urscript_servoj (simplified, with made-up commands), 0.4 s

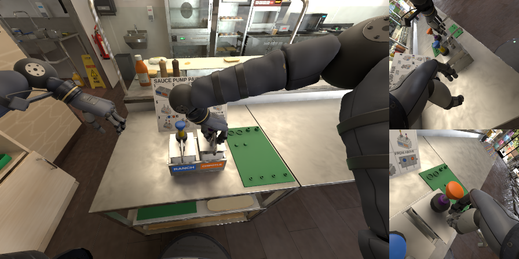R joints 119 5 -114 101 100 -99 149, 464 -42 191, -4 -1 -100, 44 -90 -1, 12, tips 14 35 124, 22 57 125, 3 66 127, -12 54 121, -28 55 109. L joints 98 76 -85 102 126 -82 -57, 441 322 232, -1 0 -100, -10 100 0, 44, tips 15 -17 124, 23 -76 126, 6 -77 125, -10 -40 66, -21 -39 59. Torso joints 647. Base. Camera 132 5 561, 71 4 -71, 6 -100 0
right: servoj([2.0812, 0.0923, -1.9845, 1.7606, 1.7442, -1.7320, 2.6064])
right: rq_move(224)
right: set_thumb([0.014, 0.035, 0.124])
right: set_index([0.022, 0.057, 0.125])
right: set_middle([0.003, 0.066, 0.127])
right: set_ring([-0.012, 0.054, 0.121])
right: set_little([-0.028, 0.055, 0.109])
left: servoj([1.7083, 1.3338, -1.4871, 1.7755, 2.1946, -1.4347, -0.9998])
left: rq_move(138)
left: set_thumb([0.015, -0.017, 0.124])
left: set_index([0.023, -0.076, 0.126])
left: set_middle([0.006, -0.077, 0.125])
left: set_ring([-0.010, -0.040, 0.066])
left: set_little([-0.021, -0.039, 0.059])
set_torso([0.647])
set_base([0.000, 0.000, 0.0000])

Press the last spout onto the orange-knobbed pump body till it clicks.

right: servoj([2.0920, 0.0590, -2.0139, 1.7741, 1.7127, -1.7272, 2.6372])
right: rq_move(255)
right: set_thumb([0.017, 0.051, 0.118])
right: set_index([0.020, 0.050, 0.122])
right: set_middle([0.005, 0.053, 0.122])
right: set_little([-0.028, 0.056, 0.109])
left: servoj([1.7082, 1.3365, -1.4870, 1.7792, 2.1944, -1.4335, -0.9996])
left: set_ring([-0.010, -0.040, 0.065])
set_base([0.000, 0.000, -0.0002])
